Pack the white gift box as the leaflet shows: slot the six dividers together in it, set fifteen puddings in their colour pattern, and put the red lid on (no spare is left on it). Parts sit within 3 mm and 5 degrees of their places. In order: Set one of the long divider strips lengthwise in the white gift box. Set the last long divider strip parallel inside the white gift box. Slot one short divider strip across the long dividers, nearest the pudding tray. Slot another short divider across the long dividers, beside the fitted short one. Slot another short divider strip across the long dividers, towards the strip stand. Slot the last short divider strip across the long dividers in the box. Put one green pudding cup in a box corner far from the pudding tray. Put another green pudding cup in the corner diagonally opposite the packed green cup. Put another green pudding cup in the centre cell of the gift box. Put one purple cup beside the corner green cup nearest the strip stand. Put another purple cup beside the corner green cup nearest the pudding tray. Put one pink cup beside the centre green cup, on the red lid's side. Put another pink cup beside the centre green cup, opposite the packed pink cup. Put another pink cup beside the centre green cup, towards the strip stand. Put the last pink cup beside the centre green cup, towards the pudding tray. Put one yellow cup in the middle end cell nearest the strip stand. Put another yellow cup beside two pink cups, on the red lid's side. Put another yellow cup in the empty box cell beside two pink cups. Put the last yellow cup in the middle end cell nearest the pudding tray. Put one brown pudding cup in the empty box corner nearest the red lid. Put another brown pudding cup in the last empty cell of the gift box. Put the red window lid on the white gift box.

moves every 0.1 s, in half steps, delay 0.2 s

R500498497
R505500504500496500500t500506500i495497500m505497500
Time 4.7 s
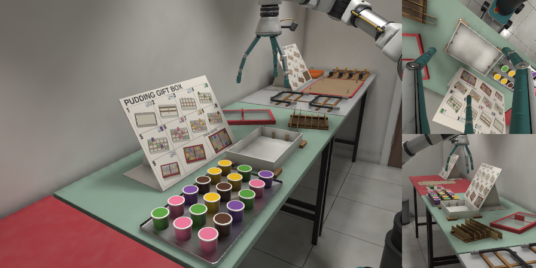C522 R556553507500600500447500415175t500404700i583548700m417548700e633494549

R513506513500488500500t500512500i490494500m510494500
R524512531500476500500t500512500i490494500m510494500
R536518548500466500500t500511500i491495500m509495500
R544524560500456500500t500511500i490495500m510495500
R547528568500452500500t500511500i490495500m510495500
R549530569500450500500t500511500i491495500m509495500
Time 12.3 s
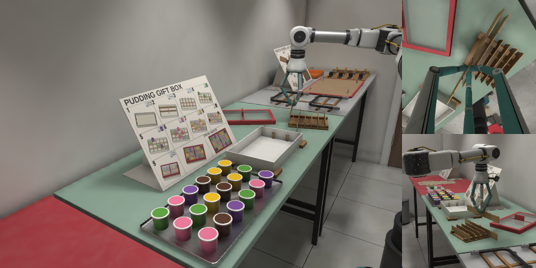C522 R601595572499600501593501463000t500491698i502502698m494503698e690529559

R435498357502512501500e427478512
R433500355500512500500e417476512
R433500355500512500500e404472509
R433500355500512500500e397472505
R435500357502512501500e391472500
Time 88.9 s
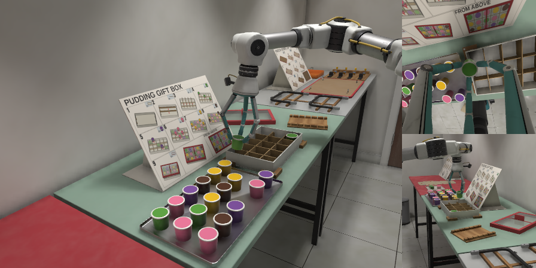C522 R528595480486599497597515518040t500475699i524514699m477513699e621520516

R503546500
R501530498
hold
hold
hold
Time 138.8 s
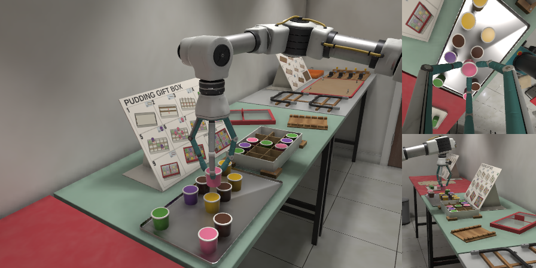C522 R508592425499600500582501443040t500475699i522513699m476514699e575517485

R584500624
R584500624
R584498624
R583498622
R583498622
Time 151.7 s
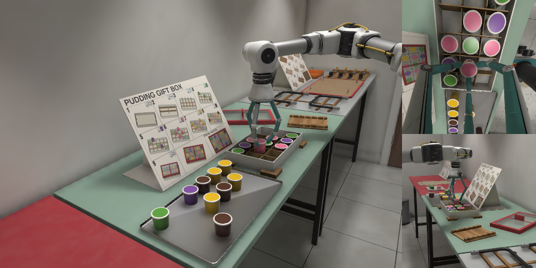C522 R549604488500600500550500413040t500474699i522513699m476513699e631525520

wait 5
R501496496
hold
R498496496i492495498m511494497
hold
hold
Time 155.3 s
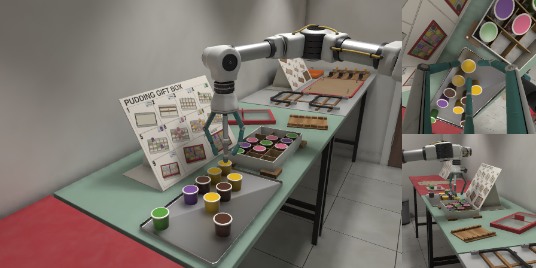C522 R516603462500600500585500447051t500468699i528516699m472516699e594524504

hold
hold
R501510496
R501522496
R501532496
R501534496
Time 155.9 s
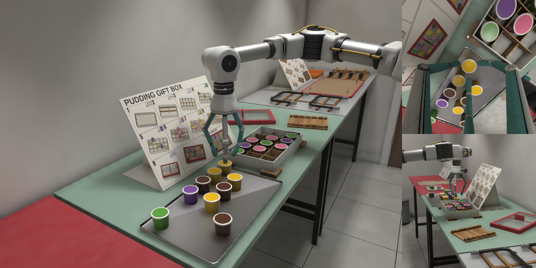C522 R516603462500600500585500448051t500468699i528516699m472516699e594524504

R501524496
hold
R501504498
Rt500502500i498499500m502498500
Rt500507500i496498500m504497500
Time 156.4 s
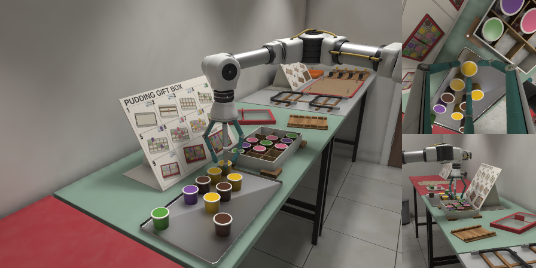C522 R516609462500600500585500448051t500468699i528516699m472516699e593527504

Rt500504500
Rt500504500i496497500m504498500
Rt500504500i496497500m504498500
Rt500499501i500499500m501500500
Rt500503499i495497498m506497498
Rt500507498i489494497m511494497
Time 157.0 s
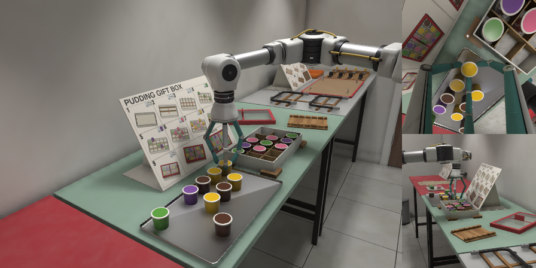C522 R516609462500600500585500448042t500474699i524514700m476514700e594527504

R500494497t500508498
R500476497
R501452498t500507498
R504418501
R512398510500502500500
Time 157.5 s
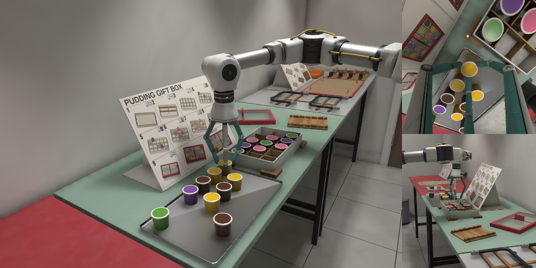C522 R516608462500600500585500448040t500474699i523513699m477513699e594526504

R538410535497510500500e547462524
R565440566497520500500e580476544
R588472591497526500500e610492559
R599488602496530502500e624504561
R602494605494530500500
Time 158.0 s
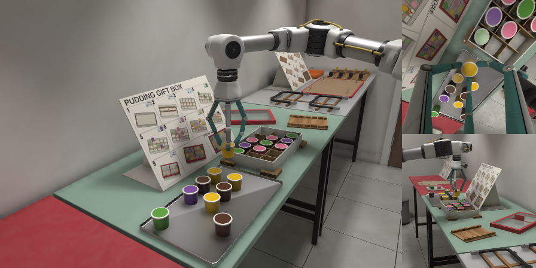C522 R522593468500600499582500443040t500475699i523514699m477513699e604520510

R602496605494530500500
R602498605496530499500
R602500605497530500500
R602498605497530500500
R602498605497530500500
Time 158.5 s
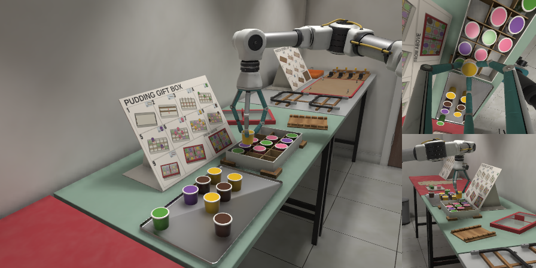C522 R539593487498600496570498429040t500475699i523514699m477513699e625522518

R602498605497530500500e623516510
R602500605497530500500e621514503
R599500602496530502500
R593504594496528502500
R573526572497522500500
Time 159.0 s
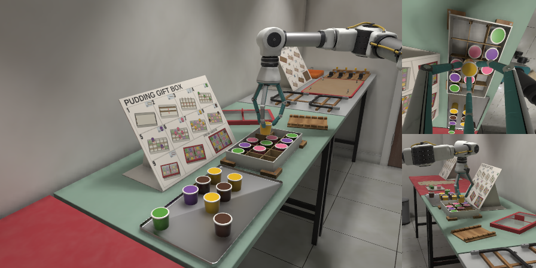C522 R561593510496600494553497415040t500475699i523514699m477513699e654526521

R549548547
R526558525
R512556510501504498500
R504548501
R503540497
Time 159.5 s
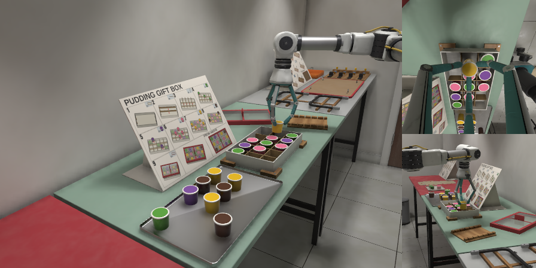C522 R572599522495600492543495410040t500475699i523514699m477513699e664529520

R501526496
hold
Ri489494497m509493497
hold
hold
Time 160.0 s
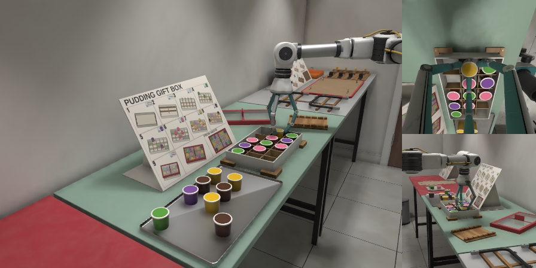C522 R573607522495600493542496409040t500475699i523514699m477513699e665531520

R501502498
R501506498t500505499i493496498m508496498
Rt500502500i498498500m503499500
Rt500499500i501500500m499500500
Rt500499500i501501500m499500500
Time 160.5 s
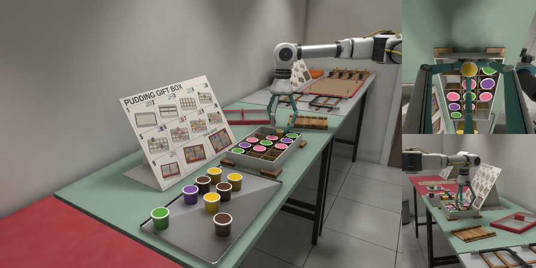C522 R573607522495600493542496409040t500474699i523514699m477512699e665532520

R500498497t500498500i501501500m498501500
hold
R500494497
R500476497i501500500
R496458492t500498500i503501500m498502500
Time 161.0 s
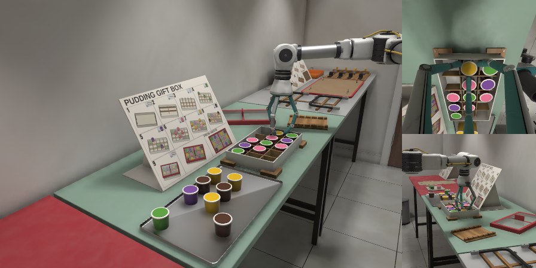C522 R572608523495600493542496409045t500472699i525515700m474514700e665532520

R478448471502506501500t500496500
R454450443501514498500i502501500e456476505
R429464416501522498500i501501500m499501500
R414478401503526497500
R406490391503530497500
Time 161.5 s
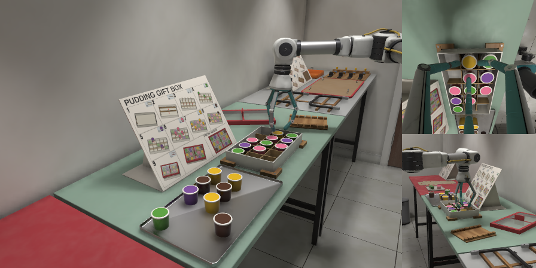C522 R568601518495600494538496408051t500468699i528516700m472515700e659529521

R404494387504530498500
R403496386501532498500
R403498386501530498500e378484486
R403498386501532498500e376482479
R403498386503530497500e373480471
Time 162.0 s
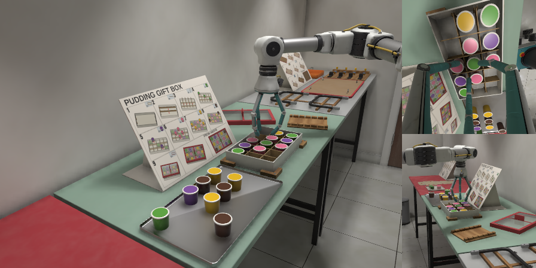C522 R550599498496600497519497402052t500468699i528516700m472516700e637525521

R403498386503530497500
R403498386501530498500
R403498386501532498500
R403498386501532498500
R403498386501532498500
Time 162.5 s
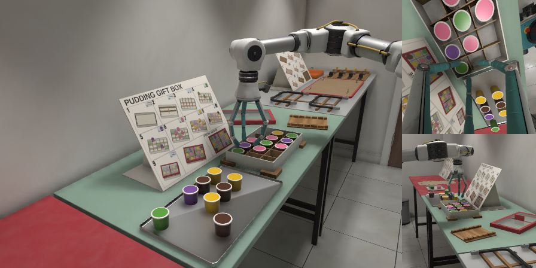C522 R531599477498600499499498400052t500468699i528516700m472516700e611522513

R404498387501530498500
R413500398501528498500
R426504411501524498500
R446514436
R468522460500510500500
